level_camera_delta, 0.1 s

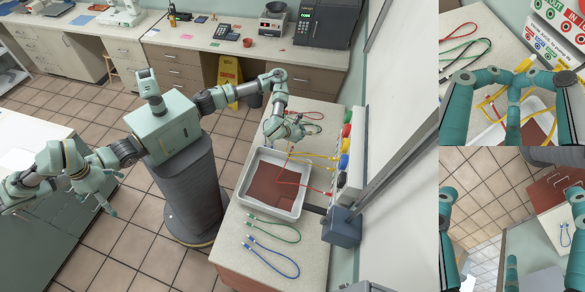R -444 691 345, 0 100 0, 100 0 10, 142, tips 0 -82 147, 71 41 147, -71 41 147. L 352 905 750, 76 54 38, 64 -52 -56, 1, tips 0 9 131, 8 -1 134, -9 -1 134. Base. Camera 1132, -6 79 61, 100 8 0

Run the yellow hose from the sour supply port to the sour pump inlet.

R500500500500500500500 L540503439521512502499t500498499i489503493m510502494 B500500500
